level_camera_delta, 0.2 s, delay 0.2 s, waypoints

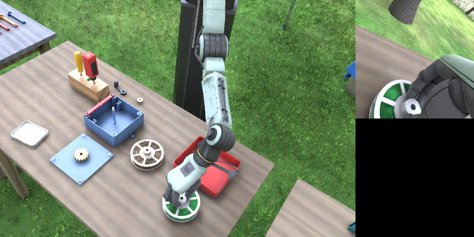R 85 951 509, 0 100 1, -86 0 -50, 23, tips 19 34 148, 31 76 150, 8 77 149, -13 48 73. Camera 1021, 6 74 67, 100 -7 0

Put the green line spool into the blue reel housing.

R470480540500513500486t502519495i498489497m500491497r500501497
